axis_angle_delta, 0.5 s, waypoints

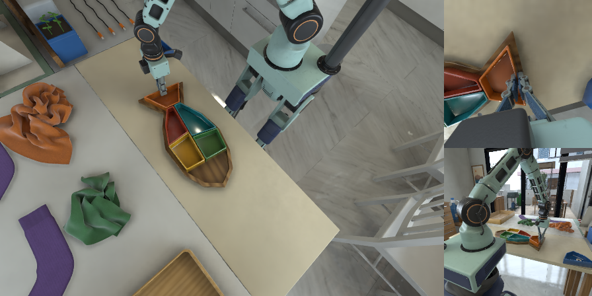R 420 -243 841, 1 2 -100, -13 -99 -2, 3. Base. Camera 652 284 1576, -32 -23 -92, -76 65 10

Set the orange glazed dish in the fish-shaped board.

position: 0.0 0.0 0.0; rotation: 0.42 0.91 0.01 0.7; gripper: 3.1
base: -0.1 0.0 0.0
